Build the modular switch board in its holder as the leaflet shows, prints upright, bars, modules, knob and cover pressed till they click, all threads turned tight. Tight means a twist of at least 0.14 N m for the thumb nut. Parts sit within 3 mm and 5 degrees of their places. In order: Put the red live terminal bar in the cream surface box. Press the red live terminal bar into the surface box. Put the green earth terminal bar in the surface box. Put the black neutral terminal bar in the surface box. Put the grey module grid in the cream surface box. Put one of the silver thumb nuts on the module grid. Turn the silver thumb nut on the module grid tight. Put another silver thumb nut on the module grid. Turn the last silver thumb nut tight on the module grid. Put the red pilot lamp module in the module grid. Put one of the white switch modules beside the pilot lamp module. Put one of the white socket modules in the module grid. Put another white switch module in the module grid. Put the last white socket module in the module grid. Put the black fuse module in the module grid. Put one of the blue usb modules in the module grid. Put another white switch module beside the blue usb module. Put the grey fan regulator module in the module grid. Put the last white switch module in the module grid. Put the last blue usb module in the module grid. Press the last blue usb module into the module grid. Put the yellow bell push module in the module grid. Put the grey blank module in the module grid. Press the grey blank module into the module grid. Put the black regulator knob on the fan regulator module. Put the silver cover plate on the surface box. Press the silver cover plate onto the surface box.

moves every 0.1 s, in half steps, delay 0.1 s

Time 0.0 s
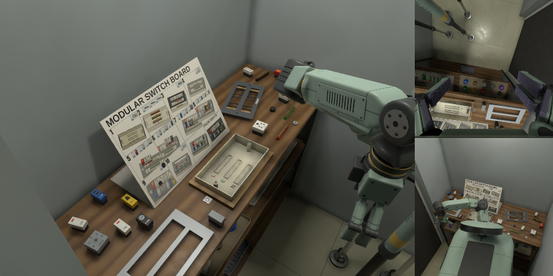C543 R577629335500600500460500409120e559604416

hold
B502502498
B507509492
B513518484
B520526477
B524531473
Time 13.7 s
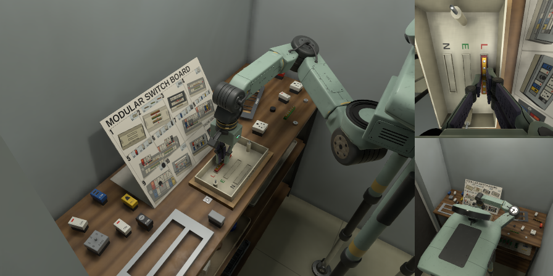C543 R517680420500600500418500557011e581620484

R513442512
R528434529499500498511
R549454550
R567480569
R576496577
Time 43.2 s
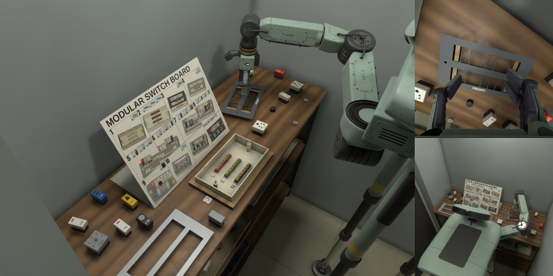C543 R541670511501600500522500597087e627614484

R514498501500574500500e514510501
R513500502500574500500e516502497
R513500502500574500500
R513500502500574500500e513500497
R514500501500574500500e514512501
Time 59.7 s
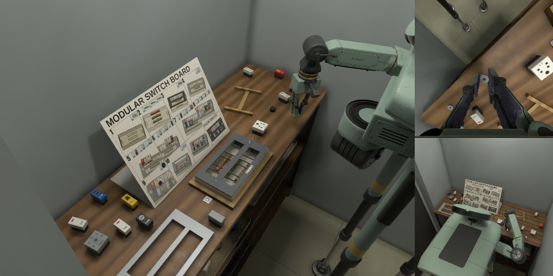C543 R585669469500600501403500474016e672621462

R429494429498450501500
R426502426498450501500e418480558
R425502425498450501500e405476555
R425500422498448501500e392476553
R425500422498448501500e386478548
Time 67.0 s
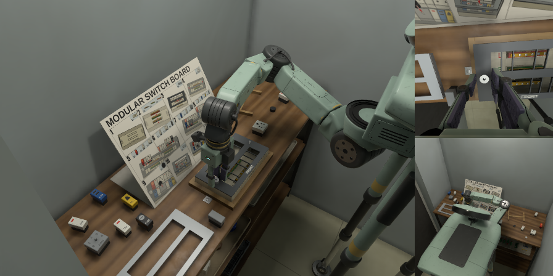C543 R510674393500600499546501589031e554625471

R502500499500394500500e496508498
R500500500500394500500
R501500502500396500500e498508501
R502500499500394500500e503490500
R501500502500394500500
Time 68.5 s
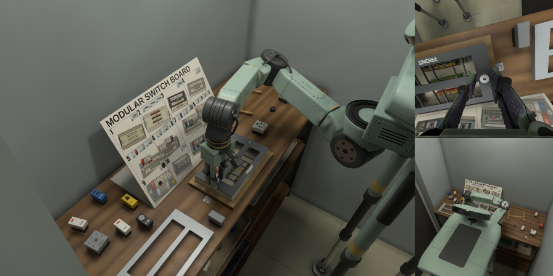C543 R510674393500600500442500419031e554627471

R498500501500396500500
R498498501500394500500e501498502
R497500500500394500500e500492497
R500500500500396500500
R500500500500400500482
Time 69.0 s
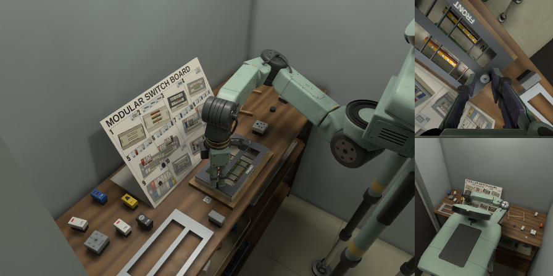C543 R510674393500600500526500403031e554627471

R500500500500434500500
R499500498500480500500
R500500500500538500500
R501500502500584500500
R501500502500604500500
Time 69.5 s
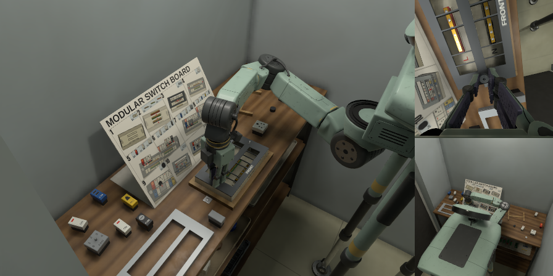C543 R510674393500600500559500419017e553630471

R501500502500610500494
R500498500500608500500
R502498499500608500500
R502498499500606500500
R502498499500606500500
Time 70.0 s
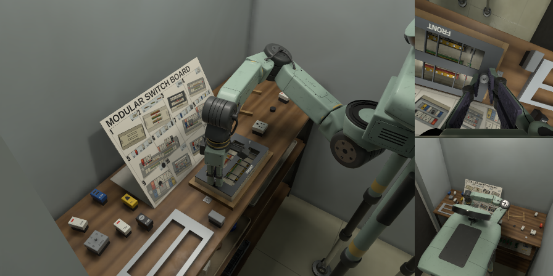C543 R510674393500600500464500407017e556620471

R500500500500608500500e506484498
R500498500500608500500e502494499
R502498499500608500500e500498500
R502500499500606500500e500498500
R502500499500608500500e499500498
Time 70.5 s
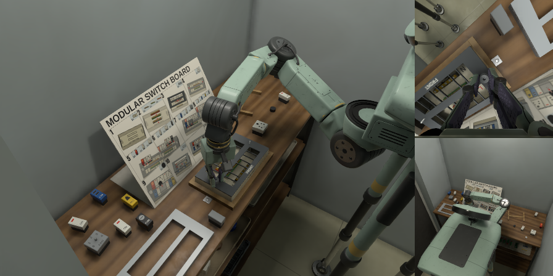C543 R510674393500600500402500480017e558616470

R499500498500606500500e499500498
R499498498500608500500e502494499
R499498498500610500500e497502500
R499500498500608500500e498502501
R499500498500606500500e497506500
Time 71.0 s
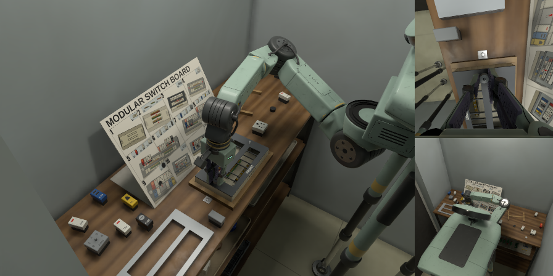C543 R510674393500600500432500573017e557615470

R500500500500608500500
R500498500500610500500e500502500
R500500500500610500500e498502501
R497500500500608500500e496508501
R497500500500608500500e500498500
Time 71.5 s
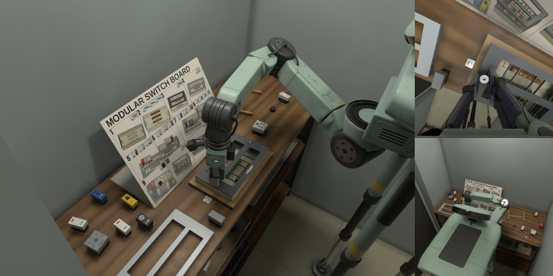C543 R510674393500600500535500594017e557616470

R498500501500608500500e500502500
R498500501500606500500e500500500
R498500501500608500500
R498500501500606500500e509476495
R500500500500602500500e502496499
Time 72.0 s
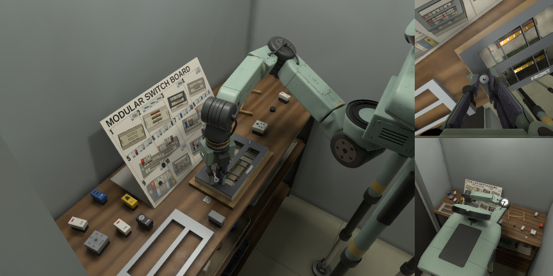C543 R509674393500600500595500531017e558614469

R500498500500562500500
R500498500500522500500
Re497506500
hold
hold
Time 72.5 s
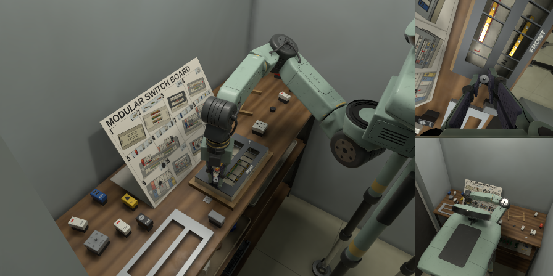C543 R510674393500600500598500482017e558614469

hold
hold
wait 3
R500498500500496500514
R500498500500486500500
R500498500500452500500
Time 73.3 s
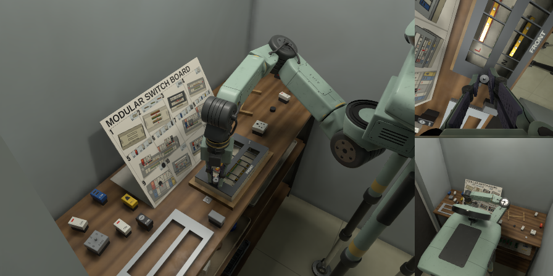C543 R509674393500600500599500487024e558614469

R502500499500414500500
R502500499500396500500
R500502497500392500500e484540503
R499502498500394500500
R500500500500394500500
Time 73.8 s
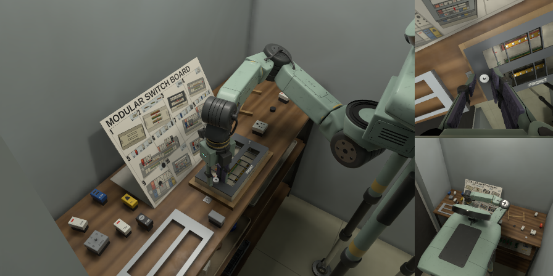C543 R510674393500600499571500570031e555624470

R503500500501394502500
R502500499500392500500e497506500
R502500499500392500500
R500500500500392500500e500498500
R500500500500394500500e503492500
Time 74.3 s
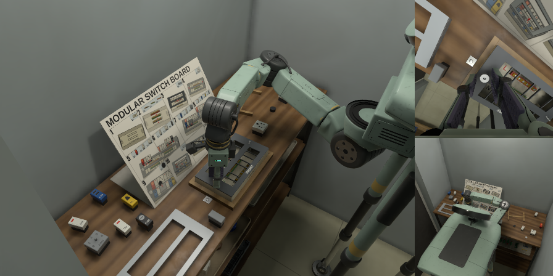C543 R510674392500600500490500599031e553627471

R501500502500392500500
R503500500500392500500e503500503
R500500500500396500500
R501500502500394500500e500502500
R501500502500392500500e505494503
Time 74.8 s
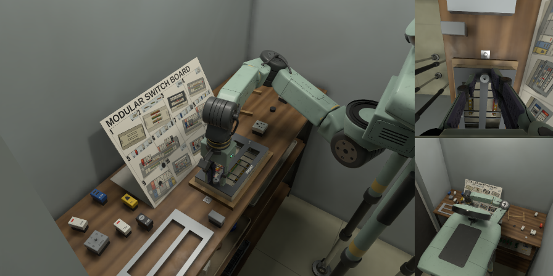C543 R510674393500600500407500536031e553627471

R500500503500392500500
R500500500500394500500e500500500
R500502500500394500500e503492500
R498500501500392500500
R498498501500394500500e501500502
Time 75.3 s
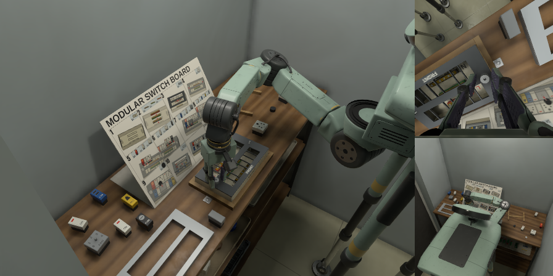C543 R510674393500600500415500448031e554627471

R498500501500394500500e503494500
R500500500500394500500e500500500
R499500498500394500500e500498500
R498500501500392500500
R498500501500390500500e500500500
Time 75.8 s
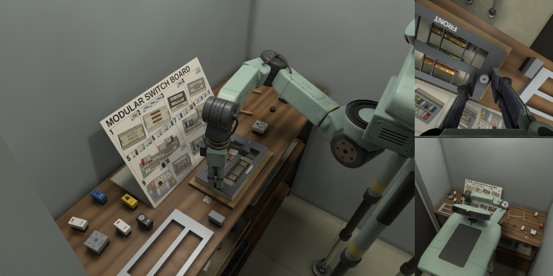C543 R510674393500600500497500400031e554627471

R499500498500394500500e502492499
R500500500500402500482
R500500500500434500500
R498500501500482500500
R500500500500538500500
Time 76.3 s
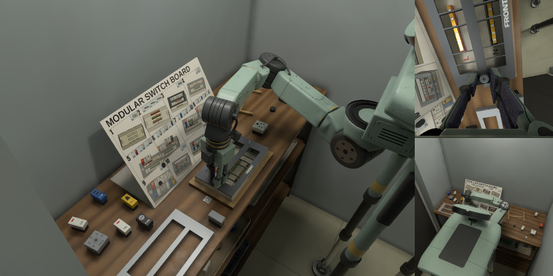C543 R510674393500600500569500427018e553629471

R500500500500584500500
R503500500500604500500
R503500500500608500494e516454497
R503500500500610500500
R500500500500606500500
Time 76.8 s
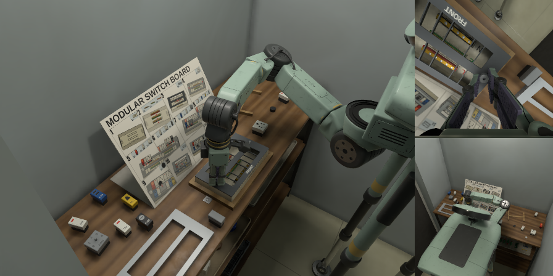C543 R510674393500600500485500401017e557619471

R500500500500608500500
R500500500500608500500e503488497
R502500499500606500500e500498500
R502500499500608500500e497506500
R502500499500610500500e502498499
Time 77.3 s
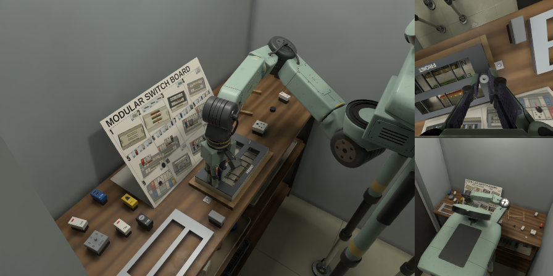C543 R510674393500600500413500451017e558615470

R502500499500608500500e499500498
R499500498500608500500e499498498
R499500498500608500500e496508501
R499500498500606500500e497504500
R499500498500608500500e502492499
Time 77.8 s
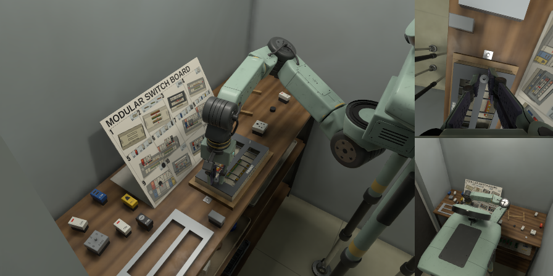C543 R510674393500600500417500556017e557616470

R499500498500608500500e500498500
R499500498500608500500e500500500
R499500498500606500500e498506501
R500500500500608500500e502494499
R500500500500606500500e500500500
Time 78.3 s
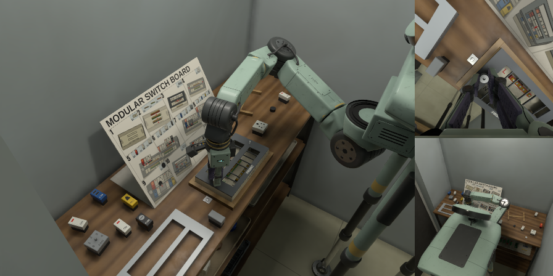C543 R510674393500600500493500600017e557616469

R499500498500610500500e500498500
R499500498500610500500e496510501
R498500501500608500500e500500500
R498500501500606500500e500500500
R498500501500610500500e500500500
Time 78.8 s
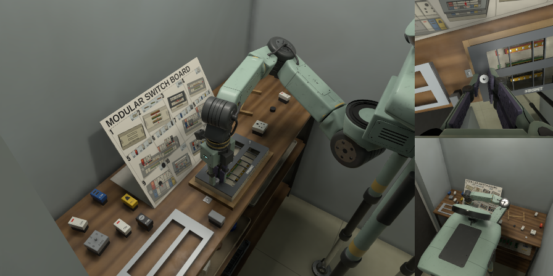C543 R510674393500600500587500550017e557615470

R500500500500606500500
R500500500500602500500
R500500500500562500500
R498500501500524500500
hold
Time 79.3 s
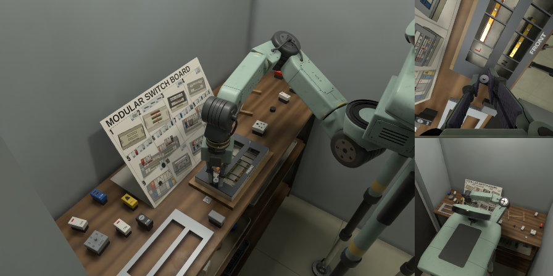C543 R510674393500600500599500484017e560610469

hold
R500500500500496500514
R500500500500486500500e496512501
R499500498500452500500
R499500498500416500500
R502500499500398500500
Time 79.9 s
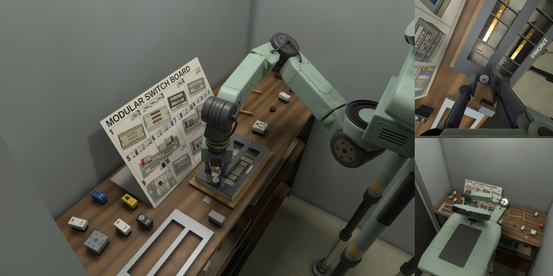C543 R509674393500600500600500509031e558615469

R502500499500394500500e484542506
R502500499500392500500
R500502500500392500500
R502500499500394500500
R502500499500396500500
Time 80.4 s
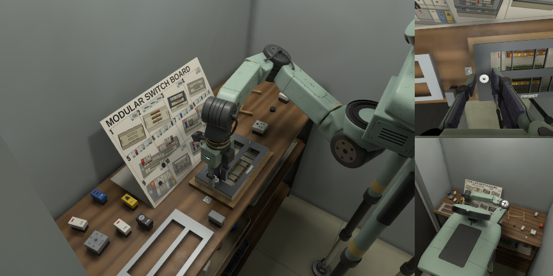C543 R510674393500600500546500589031e554625471

R502500499500396500500e496512501
R500500500500394500500e497506500
R500500500500392500500e498506501
R500502500500394500500e503494500
R501500502500394500500
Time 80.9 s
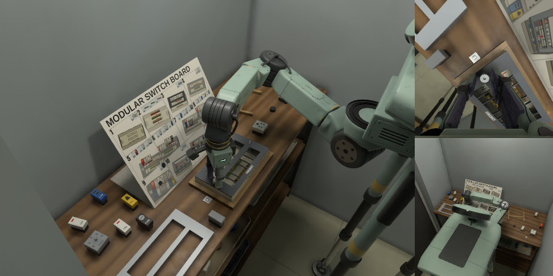C543 R510674393500600500451500587031e553627471

R501500502500394500500e503500503
R500500500498394501500e504494502
R501500502500392500500
R501500502500392500500e503494500
R500500500500396500500
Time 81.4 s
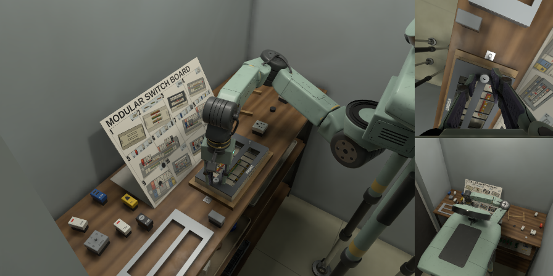C543 R510674393500600500400500505031e554627471

R500500500500396500500e498506501
R498500501500396500500e502494499
R498500501500392500500
R500500500500392500500e501500502
R498502501500394500500e503494500
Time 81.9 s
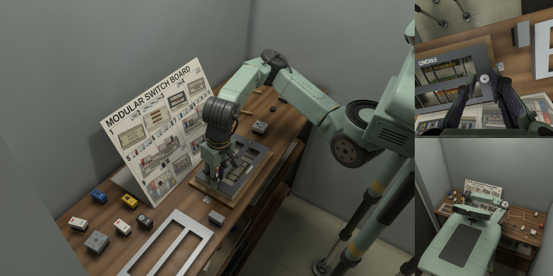C543 R510674393500600500440500420031e554627471

R498500501500394500500
R500498500500394500500e501498502
R499500498500394500500e500496500
R500500500500392500500
R497502500500400500482
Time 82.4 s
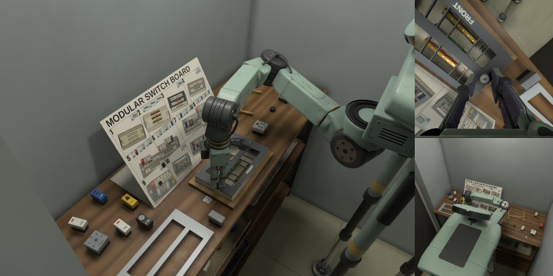C543 R510674393500600500535500406031e553629471

R498500501500434500500
R500498500500480500500
R500500500500538500500
R500502500500584500500
R501500502500604500500
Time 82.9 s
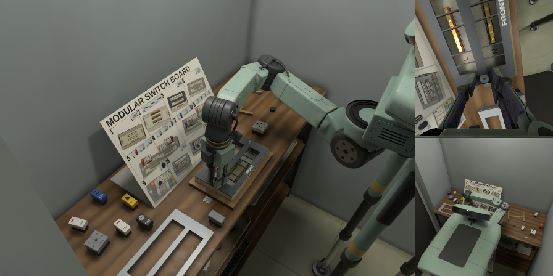C543 R510674393500600500558500419031e553631471

R503498500500606500500
R502500499500608500500e514458498
R502500499500606500500
R502500499500606500500
R502500499500606500494
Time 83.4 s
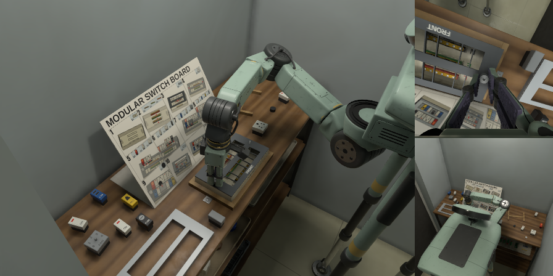C543 R510674393500600500455500411017e557618470

R502500499500608500500e506484498
R502500499500610500500e503494500
R500500500500608500500e500500500
R500500500500608500500e501500502
R500500500500606500500e498506501
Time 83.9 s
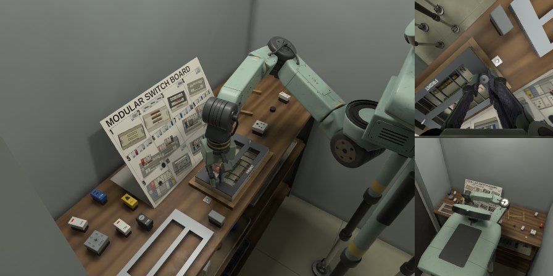C543 R510674393500600500400500491017e558616470

R500500500500608500500e498504501
R499500498500610500500e502494499
R499500498500608500500e500498500
R499500498500608500500e502494499
R499500498500608500500e497504500
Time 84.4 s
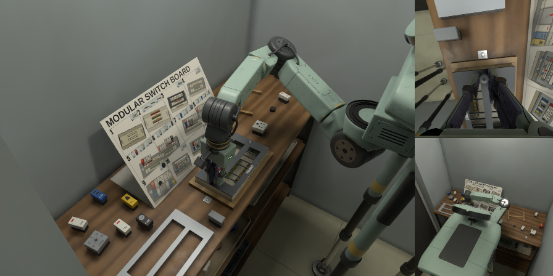C543 R510674393500600500432500573017e558616470

R500500500500608500500e502496499
R499500498500606500500e497504500
R499500498500608500500e499500498
R499500498500606500500e499500498
R500500500500610500500e500500500
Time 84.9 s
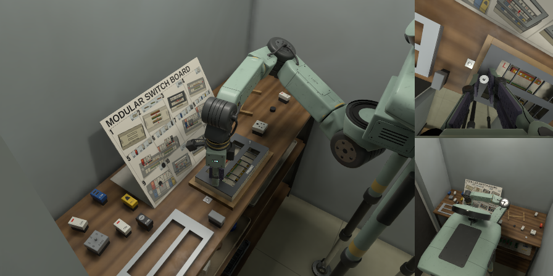C543 R510674393500600500535500594017e558615470

R500500500500608500500e498506501
R500500500500608500500e499500498
R499500498500606500500
R499500498500606500500e510468494
R498500501500600500500e509478495
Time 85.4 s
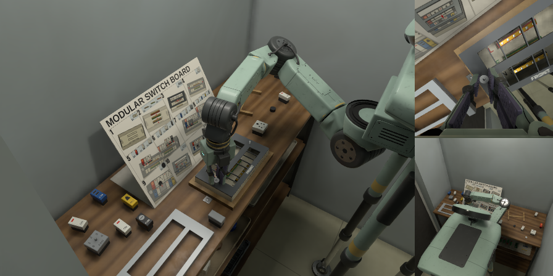C543 R510674393500600500595500530017e558614469

R497500500500562500500e502494499
R497500500500522500500
hold
hold
R499500498498496501514
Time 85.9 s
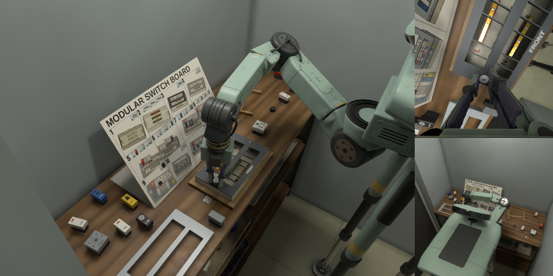C543 R510674393500600500598500482017e559611469

R499500498498486501500
R500500500500452500500
R500500500500418500500
R500500500500402500500e484542506
R499500498500398500500
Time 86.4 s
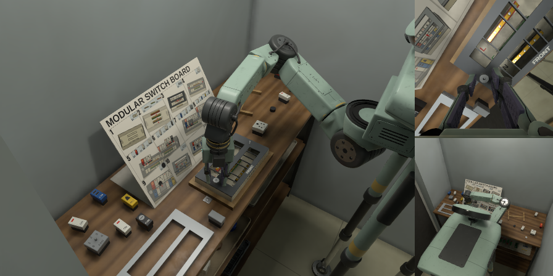C543 R510674393500600500599500516031e558615470

R499500498500398500500
R502500499500398500500
R502500499500400500500e487536500
R500500500500400500500
R500502500500398500500e494514500
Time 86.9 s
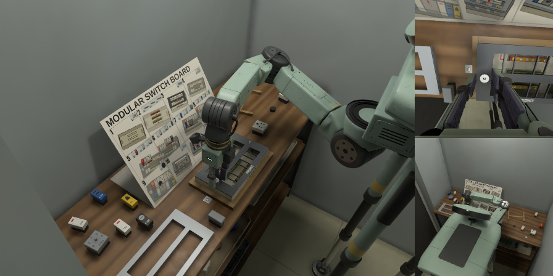C543 R510674393500600500544500590031e554625471

R503500500501396502500e501498502
R503500500501398502500
R500500500500398500500e503494500
R500502500499398498500
R501500502500398500500e497510500
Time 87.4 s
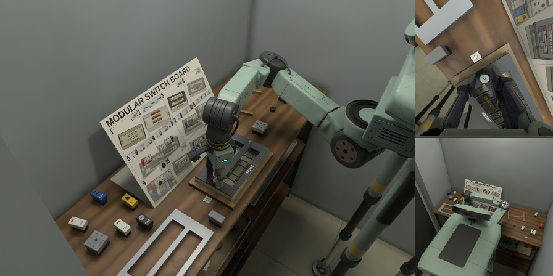C543 R510674393500600500453500588031e554627471

R500500500500396500500e502492499
R500500500500396500500
R501498502500398500500e498508501
R501500502500398500500e504492502
R500500503500398500500
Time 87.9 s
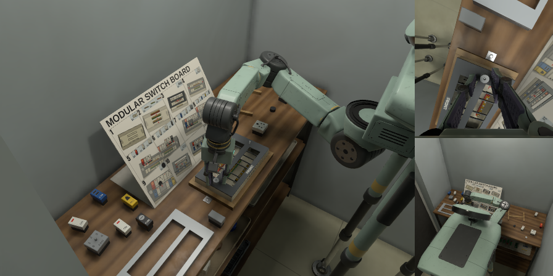C543 R510674393500600500401500511031e553628471

R500500500500396500500e502494499
R498500501500396500500e503494500
R498500501500398500500
R500500500500400500500e498506501
R500502500500404500469e503492500
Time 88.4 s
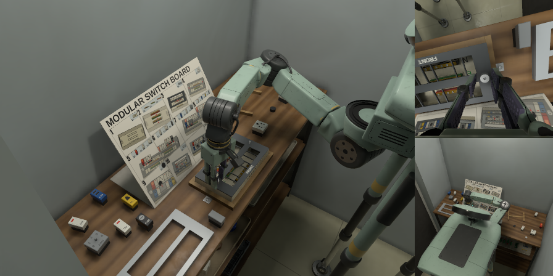C543 R510674393500600500433500425031e554628471

R500500500500436500500
R500500500500480500500
R498500501500534500500
R500500500500578500500
R500500500500598500500
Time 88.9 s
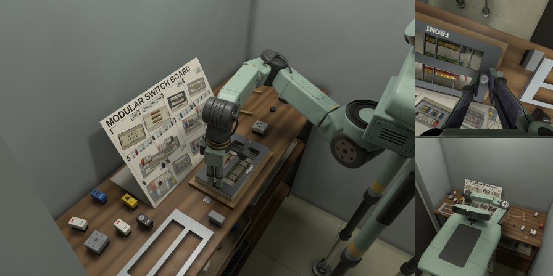C543 R510674393500600500456500410017e555625471

R502500499500600500500
R502500499500600500500
R502500499500600500500
R500500500500598500500e507478496
R500500500500602500500e502494499
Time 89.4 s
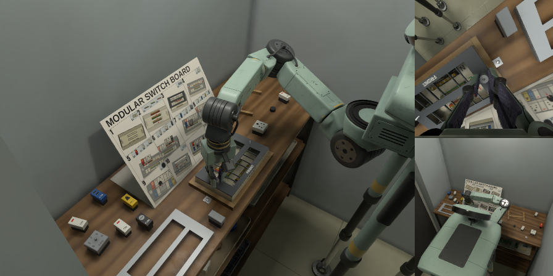C543 R510674393500600500404500472017e557617470

R502500499500598500500e502494499
R502498499500600500500e499500498
R500498497500600500500e500494497
R500500497500600500500e497504500
R500498497500600500500e497502500
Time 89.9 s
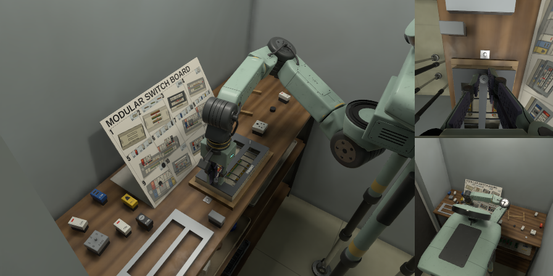C543 R510674393500600500427500568017e558616470

R500498497500600500500e497504500
R500498497500598500500e497504500
R499498498500600500500
R499498498500590500500e497504500
R500498500500576500500
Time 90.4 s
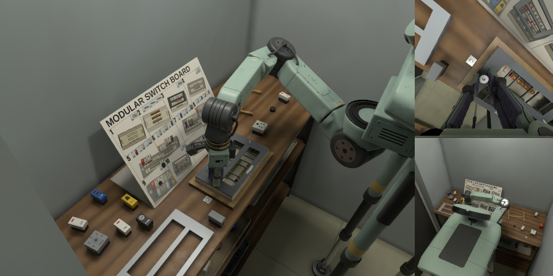C543 R510674393500600500510500599017e557616470

R499500498500560500500e500498500
R499498498500542500500
R499498498500522500500
hold
hold
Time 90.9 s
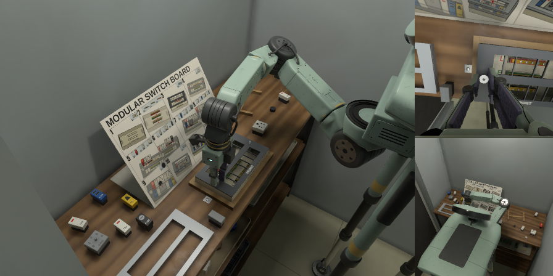C543 R510674393500600500549500587017e558615469

R499498498500528500500e497510503
R499498498500552500500e495514504
R499498498500546500500
R499498498500532500500
R499498498498516501500
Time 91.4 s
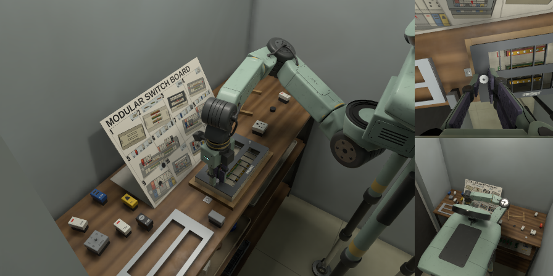C543 R510674393500600500573500569017e557615469

hold
hold
R499498498500518500500
R499498498500532500500
R499498498500524500500
